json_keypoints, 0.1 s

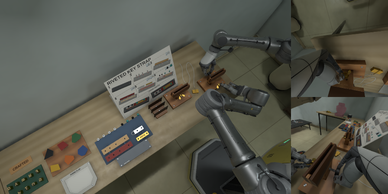R 647 -112 71, -39 -8 -92, 0 100 -9, 13, tips 15 28 133, 17 66 135, 7 49 67, -11 47 60. L 534 -133 69, 93 32 -18, 1 47 88, 0, tips 17 -41 134, 18 -55 135, 7 -48 68, -11 -47 60. Base. Camera 386 540 1135, 30 -20 -93, -55 -84 0
{"right": {"points": [693.3, -102.1, 181.2, 647.1, -128.7, 72.4, 647.1, -95.4, 69.4], "thumb": [14.9, 27.9, 133.5], "index": [16.9, 66.2, 135.4], "middle": [7.1, 48.8, 67.4], "ring": [-10.7, 47.0, 60.2]}, "left": {"points": [422.6, -171.1, 91.0, 534.2, -127.8, 78.2, 534.1, -137.3, 60.6], "thumb": [17.1, -41.4, 133.7], "index": [18.0, -55.2, 135.4], "middle": [7.1, -48.4, 68.0], "ring": [-10.8, -47.0, 60.3]}, "base": [0.0, 0.0, 0.000]}

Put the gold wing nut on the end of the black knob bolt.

{"right": {"points": [691.6, -101.9, 180.7, 645.2, -121.7, 71.3, 645.3, -101.7, 69.5], "thumb": [11.9, 44.8, 128.5], "index": [19.5, 49.5, 129.5], "middle": [7.1, 48.3, 67.9], "ring": [-10.7, 46.4, 60.3]}, "left": {"points": [422.7, -171.3, 91.0, 534.3, -128.0, 78.2, 534.2, -137.5, 60.6], "thumb": [15.1, -66.4, 122.7], "index": [22.6, -30.4, 123.4], "middle": [7.1, -47.6, 68.4], "ring": [-10.7, -46.4, 60.4]}, "base": [0.1, 0.2, 0.000]}
